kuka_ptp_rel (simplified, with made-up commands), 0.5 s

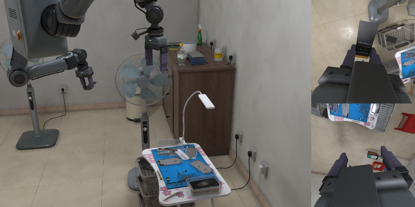R joints -11 129 7 128 -60 25 141, 360 -396 1106, 0 0 -100, 0 -100 0, 94. L joints -23 7 0 127 23 -93 19, 331 308 828, 20 7 -98, 62 -78 7, 40. Torso joints 695. Base. Camera -405 -1531 1480, 51 77 -37, 83 -56 -2

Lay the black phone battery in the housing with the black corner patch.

R: PTP_REL {A1 0.37, A2 0.01, A3 -0.36, A4 -0.19, A5 -0.26, A6 0.10, A7 -0.47}
L: PTP_REL {A1 -0.08, A2 0.10, A3 -0.57, A4 -0.04, A5 0.02, A6 0.14, A7 0.54}
L: GRIP(35.5)
SET_base({forward -8.3, left -26.6, turn_left -1.06})
